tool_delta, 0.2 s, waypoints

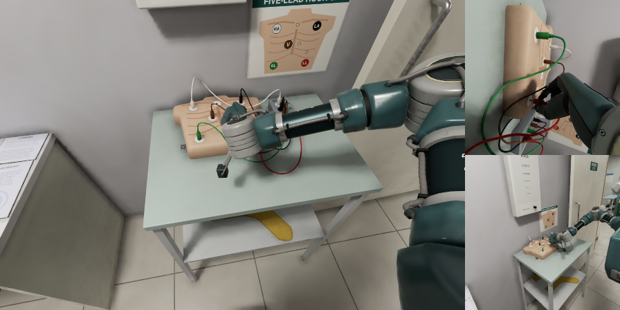R 42 448 486, 54 62 57, -72 -1 69, 2, tips 16 35 125, 16 58 126, 6 45 63, -10 43 57, -22 42 51. Base. Head -10 50. Camera 529, 0 77 64, 100 0 0

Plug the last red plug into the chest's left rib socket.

R500500501500500500498t500512497i502489496m500500500r499500499l500500500 B500500500
